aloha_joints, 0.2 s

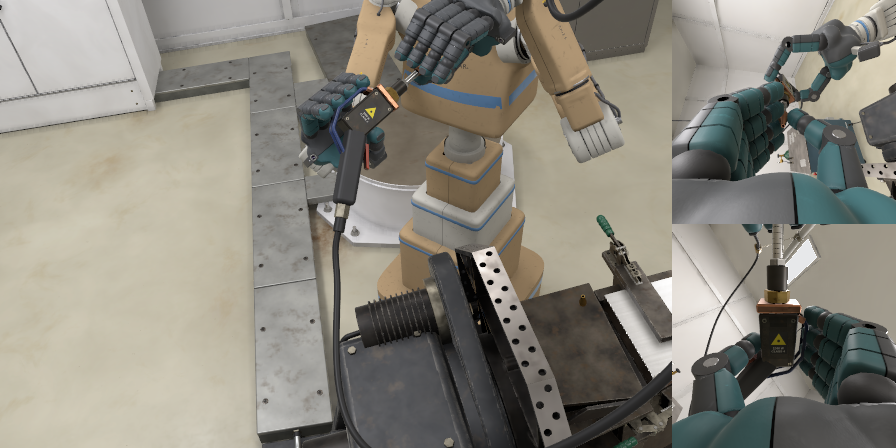R joints 74 -7 45 148 -42 -100, 723 195 1416, 26 63 73, -2 -75 66, 55, tips 0 -44 180, 43 37 183, 14 37 183, -14 37 183, -43 37 183. L joints 71 54 124 50 -101 49, 576 237 1447, 96 -18 -23, -25 -15 -96, 3, tips 0 18 180, 43 -11 183, 14 -11 183, -14 -11 183, -43 -11 183. Torso joints 489. Camera 1391 771 2017, -51 -51 -69, -62 78 -11
[1.231, 0.947, 2.158, 0.878, -1.755, 0.852, 0.02, 0.000, 0.018, 0.180, 0.043, -0.011, 0.183, 0.014, -0.011, 0.183, -0.014, -0.011, 0.183, -0.043, -0.011, 0.183, 1.289, -0.127, 0.777, 2.581, -0.733, -1.737, 0.35, 0.000, -0.044, 0.180, 0.043, 0.037, 0.183, 0.014, 0.037, 0.183, -0.014, 0.037, 0.183, -0.043, 0.037, 0.183, 0.489]

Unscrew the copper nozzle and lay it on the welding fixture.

[1.227, 0.953, 2.159, 0.882, -1.748, 1.330, 0.00, 0.000, 0.009, 0.177, 0.043, -0.007, 0.182, 0.014, -0.007, 0.182, -0.014, -0.007, 0.182, -0.043, -0.007, 0.182, 1.299, -0.129, 0.753, 2.615, -0.753, -1.781, 0.26, 0.000, -0.016, 0.174, 0.043, 0.027, 0.181, 0.014, 0.025, 0.180, -0.014, 0.025, 0.180, -0.043, 0.027, 0.181, 0.489]
